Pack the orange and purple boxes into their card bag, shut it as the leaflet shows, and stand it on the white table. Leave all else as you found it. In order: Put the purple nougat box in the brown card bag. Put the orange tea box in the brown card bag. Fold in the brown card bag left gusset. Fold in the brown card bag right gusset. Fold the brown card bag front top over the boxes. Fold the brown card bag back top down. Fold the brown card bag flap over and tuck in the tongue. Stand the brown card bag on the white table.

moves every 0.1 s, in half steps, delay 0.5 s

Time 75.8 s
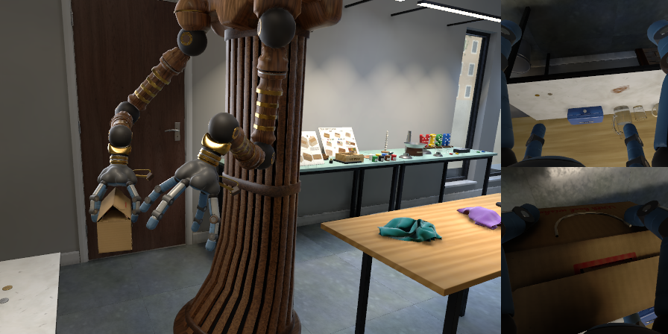C511 R391599530501595468456472415145t500413680i581497679m499578680r422499680e363518652 L459577459459588477586528457195t500610679i610500679m500390679r390500679e516548570

B550527512
B548526511
B545525510
B541522509
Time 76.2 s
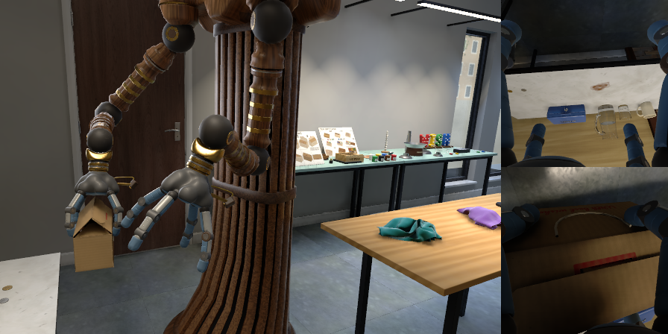C511 R386599500502595468459472413145t500413680i581497679m499578680r422499680e354518621 L457577431460588475587528461195t500610679i610500679m500390679r390500679e510548544

B536520509
B531517508
B526514506
B521511504
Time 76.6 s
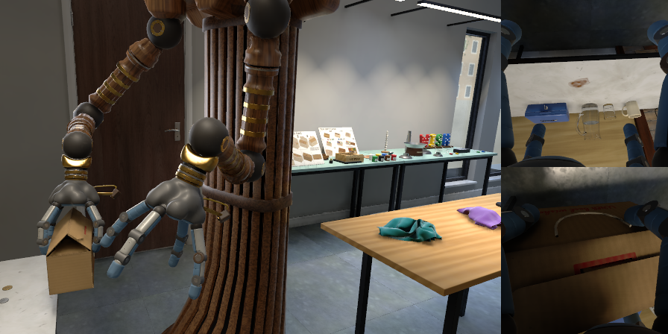C511 R383599472503595468462472412145t500413680i581497679m499578680r422499680e347518591 L457577406461588474589528464195t500610679i610500679m500390679r390500679e505548521

B515508503
B509505502
hold
hold
